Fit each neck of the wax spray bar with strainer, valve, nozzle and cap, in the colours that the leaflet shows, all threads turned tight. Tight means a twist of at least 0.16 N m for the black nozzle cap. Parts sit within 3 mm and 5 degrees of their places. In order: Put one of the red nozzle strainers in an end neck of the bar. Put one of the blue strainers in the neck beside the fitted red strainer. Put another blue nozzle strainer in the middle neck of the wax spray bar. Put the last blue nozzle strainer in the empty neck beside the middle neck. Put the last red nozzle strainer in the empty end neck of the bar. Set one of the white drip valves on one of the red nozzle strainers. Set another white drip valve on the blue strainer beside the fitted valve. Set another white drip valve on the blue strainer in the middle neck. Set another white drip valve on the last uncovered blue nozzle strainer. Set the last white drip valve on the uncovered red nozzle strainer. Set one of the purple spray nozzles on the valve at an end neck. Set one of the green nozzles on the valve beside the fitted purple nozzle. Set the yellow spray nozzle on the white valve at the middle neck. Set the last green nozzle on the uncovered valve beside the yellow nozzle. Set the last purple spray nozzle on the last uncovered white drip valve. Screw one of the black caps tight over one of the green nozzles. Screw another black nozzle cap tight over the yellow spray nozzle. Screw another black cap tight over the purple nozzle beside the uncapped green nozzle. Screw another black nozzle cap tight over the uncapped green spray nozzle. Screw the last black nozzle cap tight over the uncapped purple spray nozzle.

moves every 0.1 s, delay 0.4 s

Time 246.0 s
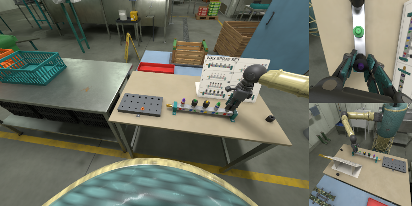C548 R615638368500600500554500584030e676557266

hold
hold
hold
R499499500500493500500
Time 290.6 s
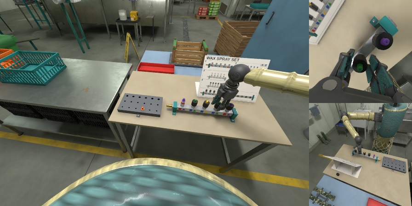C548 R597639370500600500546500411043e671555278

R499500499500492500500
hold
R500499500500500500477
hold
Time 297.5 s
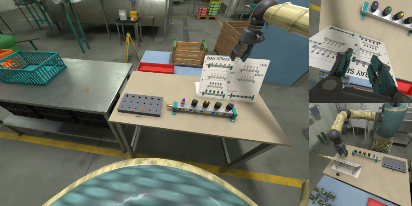C548 R627585428499600499401499514052e645537310

hold
hold
hold
hold
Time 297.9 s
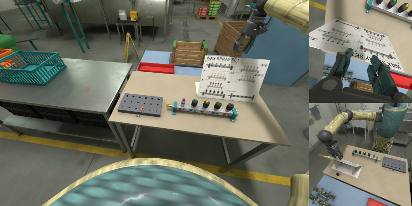C548 R633582438499600499401499514052e637537318

hold
R499499500
R499496499
R499491499e501494500
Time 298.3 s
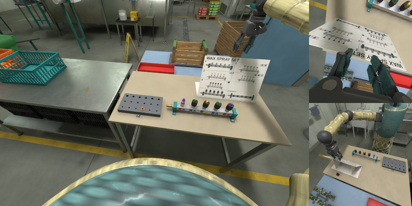C548 R633582438500600500401500514052e638537318

R499485500e501488500
R499480500e500481501
R499477500e499478500
R499474500e499477500
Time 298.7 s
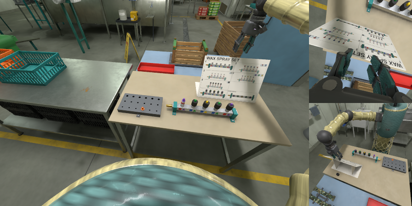C548 R633581438500600500401500514052e638537318

R499475499e499478500
R499479499e500481500
R499480500e500482500
R499481500e500481500
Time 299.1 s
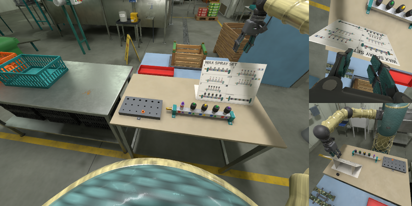C548 R633581438500600500401500514052e637537318

R499482500e500481500
R499481500e500481500
R499479500e500480500
R499479500e500480500
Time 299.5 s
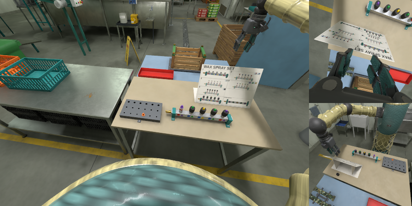C548 R633580438500600500401500514052e637537318

R499479500e500480500
R499480500e500480500
R499480499e500480500
R499481499e500481500
